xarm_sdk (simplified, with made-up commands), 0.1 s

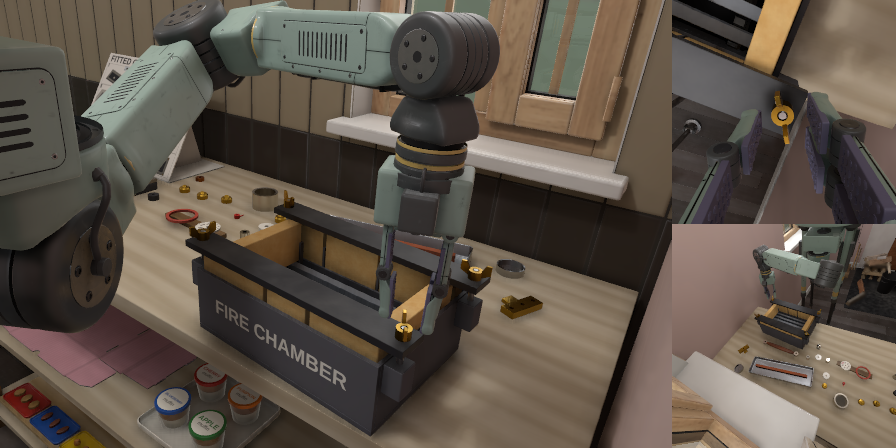R 480 -225 176, 0 1 -100, 32 -95 -1, 32. Base. Camera 55 -408 463, 76 50 -41, 57 -82 6
arm.set_servo_cartesian([479.5, -225.1, 176.2, -179.7, -0.3, 18.5])
arm.set_gripper_position(227)
base.move(0.0, 0.0, 0.0)

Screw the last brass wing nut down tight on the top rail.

arm.set_servo_cartesian([479.5, -224.6, 171.8, -179.7, -0.3, 28.7])
